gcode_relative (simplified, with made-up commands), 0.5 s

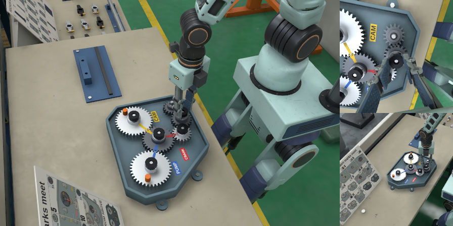R 298 -32 101, 0 -1 -100, -91 -42 0, 31. Base. Camera 605 551 828, -27 -60 -75, -94 34 7

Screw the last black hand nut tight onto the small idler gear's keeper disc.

G91 G1 X0.0 Y0.0 Z0.0 A0.0 B0.0 C0.0 S18.2
